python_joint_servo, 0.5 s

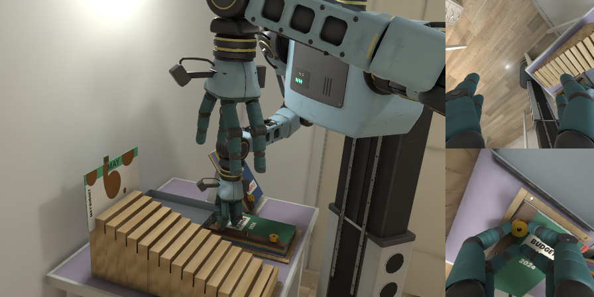R joints -40 19 -14 127 5 -84 123, 203 -203 62, 0 1 -100, -18 -98 -1, 18, tips 19 -17 131, 19 17 131, -19 7 127, -19 -7 127. L joints 98 58 -80 115 -79 104 -32, 415 218 443, 0 0 -100, 0 -100 0, 112, tips 19 66 131, 19 -66 131, -19 -66 131, -19 66 131. Torso joints 852. Base. Camera 681 778 663, -39 -86 -33, -92 40 6
right.servo_j([-0.698, 0.327, -0.249, 2.224, 0.084, -1.462, 2.142])
right.gripper.move(0.018)
right.move_thumb(0.019, -0.017, 0.131)
right.move_index(0.019, 0.017, 0.131)
right.move_middle(-0.019, 0.007, 0.127)
right.move_ring(-0.019, -0.007, 0.127)
left.servo_j([1.711, 1.014, -1.394, 2.005, -1.375, 1.807, -0.550])
left.gripper.move(0.112)
left.move_thumb(0.019, 0.066, 0.131)
left.move_index(0.019, -0.066, 0.131)
left.move_middle(-0.019, -0.066, 0.131)
left.move_ring(-0.019, 0.066, 0.131)
torso.move(0.852)
base.move(0.000, 0.000, 0.000)

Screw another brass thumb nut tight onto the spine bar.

right.servo_j([-0.729, -0.124, -0.110, 2.198, -0.167, -1.473, 2.760])
right.gripper.move(0.003)
right.move_thumb(0.019, -0.010, 0.128)
right.move_index(0.020, 0.004, 0.126)
right.move_middle(-0.019, 0.006, 0.126)
right.move_ring(-0.019, -0.006, 0.127)
left.servo_j([1.711, 1.014, -1.394, 2.007, -1.374, 1.807, -0.549])
